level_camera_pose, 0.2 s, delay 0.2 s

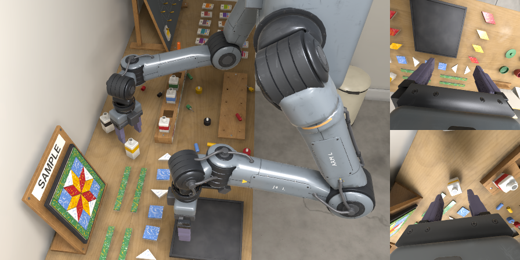R -215 1002 891, 0 100 0, 70 -1 72, 58. L -16 910 519, 0 100 0, -11 0 -99, 94. Base. Camera 1119, 0 74 67, 100 0 0
R446751473500600500570499572058 L496727380500600500489500401094 B500500500

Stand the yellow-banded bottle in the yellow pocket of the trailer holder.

R446754473500600500557500582058
